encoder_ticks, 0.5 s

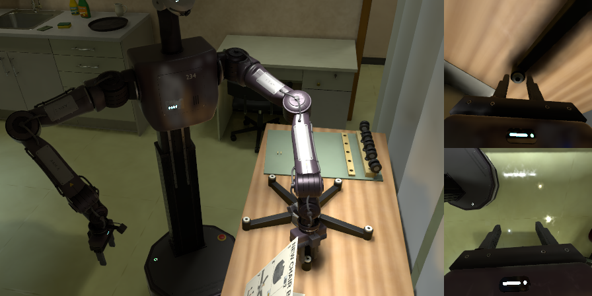R joints 68 79 -119 108 -42 -18 -128, 286 -382 2, 0 0 -100, 86 -50 0, 75. L joints 77 24 -108 50 -58 2 120, 627 238 57, 13 0 -99, -3 100 -1, 37. Torso joints 828. Base. Camera 1351 -314 1127, -77 28 -58, 37 93 -4
2817,2950,697,3280,1576,1841,595,75,2925,2326,821,2613,1391,2069,3418,37,828,0,0,2048

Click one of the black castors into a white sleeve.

2817,2950,697,3281,1576,1840,595,75,2957,2485,848,2803,1364,2013,3484,53,828,0,0,2048
